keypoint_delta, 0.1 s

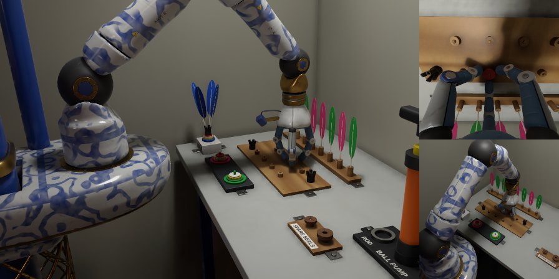R 196 445 1034, 0 100 0, 25 0 97, 29, tips 0 -22 147, 20 11 147, -20 11 147. Base. Camera 475, -2 35 94, 100 6 0

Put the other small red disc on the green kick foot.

R500504500500500500500500500t500500500i499500500m501499500 B500500500
